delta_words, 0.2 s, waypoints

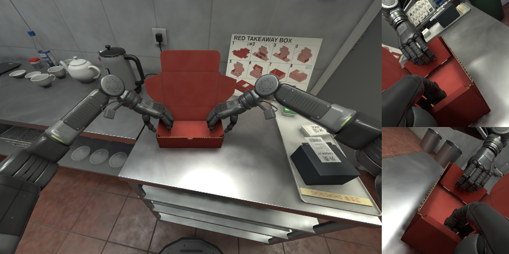R 114 427 387, -14 99 -1, -99 -14 1, 42, tips 15 19 124, 21 75 125, 4 76 125, -12 77 122, -28 77 109. L -121 427 390, 15 99 0, -99 15 2, 42, tips 15 -19 125, 21 -76 126, 4 -76 125, -12 -75 121, -27 -76 109. Base. Head 0 38. Camera 1275, 0 73 68, 100 0 0

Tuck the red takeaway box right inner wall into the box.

R right 1 up 41 near 1 tipnear 4 ccw 1 tipright 3 close 2t500499499i500499500m500499500r500498500l500500500 L left 6 up 41 near 3 tipnear 4 tipleft 2 close 2t500501500i500502500m500501500l499501500
